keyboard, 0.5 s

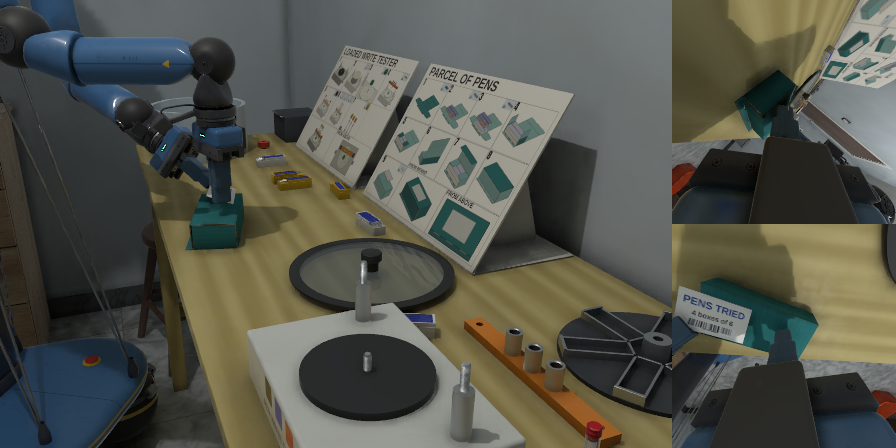R -199 332 1006, 0 100 0, 59 0 -81, 0. L -246 346 1133, 73 47 -50, 57 -82 6, 0. Base. Camera 413, 0 36 93, 100 1 0

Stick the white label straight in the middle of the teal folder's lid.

R> d1 r10 w1 L> r4 s10
